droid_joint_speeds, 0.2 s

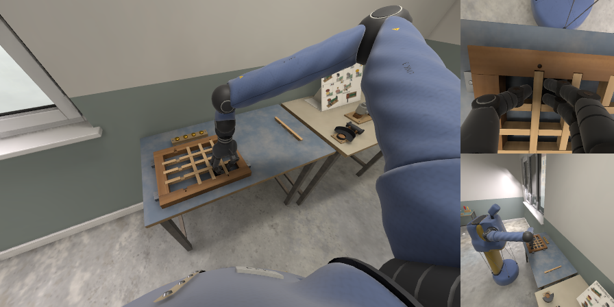R joints 105 24 -114 121 -66 4 76, 597 -22 40, -2 3 -100, -32 95 4, 20, tips 0 -21 176, 15 21 178, -15 21 178. Torso joints 630. Base. Head -5 47. Camera 136 -11 645, 67 -6 -74, -8 -100 0

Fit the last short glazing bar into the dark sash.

[0.00, 0.00, 0.00, 0.00, 0.00, 0.00, 0.00, 0.84, 0.000, -0.013, 0.005, 0.000, 0.006, 0.000, 0.000, 0.006, 0.000, 0.000, 0.000, 0.000, 0.00, 0.00, 0.00]
